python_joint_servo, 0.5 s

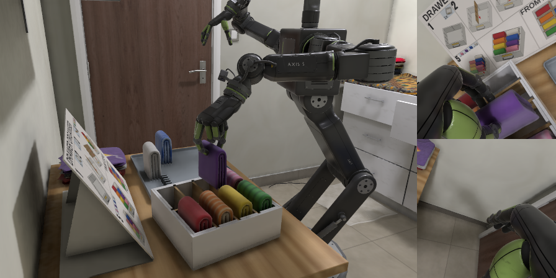R joints 119 56 -73 128 -87 101 -108, 364 -187 425, 0 0 -100, 100 0 0, 96, tips 15 -12 123, 21 106 124, 4 106 125, -13 107 122, -28 104 102. L joints 98 91 -101 104 63 -59 47, 442 522 194, -1 -1 -100, -90 -43 1, 27, tips 15 -25 124, 24 -67 125, 6 -67 125, -11 -43 56, -22 -42 51. Torso joints 453. Base. Camera 507 1311 488, -7 -94 -32, -100 7 0
right.servo_j([2.085, 0.974, -1.281, 2.241, -1.515, 1.759, -1.880])
right.gripper.move(0.096)
right.move_thumb(0.015, -0.012, 0.123)
right.move_index(0.021, 0.106, 0.124)
right.move_middle(0.004, 0.106, 0.125)
right.move_ring(-0.013, 0.107, 0.122)
right.move_little(-0.028, 0.104, 0.102)
left.servo_j([1.702, 1.595, -1.766, 1.823, 1.102, -1.031, 0.816])
left.gripper.move(0.027)
left.move_thumb(0.015, -0.025, 0.124)
left.move_index(0.024, -0.067, 0.125)
left.move_middle(0.006, -0.067, 0.125)
left.move_ring(-0.011, -0.043, 0.056)
left.move_little(-0.022, -0.042, 0.051)
torso.move(0.453)
base.move(0.000, 0.000, 0.000)

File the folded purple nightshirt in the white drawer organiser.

left.servo_j([1.573, 1.557, -1.845, 1.775, 1.004, -0.844, 0.918])
left.gripper.move(0.012)
left.move_thumb(0.016, -0.035, 0.122)
left.move_index(0.023, -0.062, 0.124)
left.move_middle(0.006, -0.062, 0.124)
left.move_ring(-0.011, -0.043, 0.055)
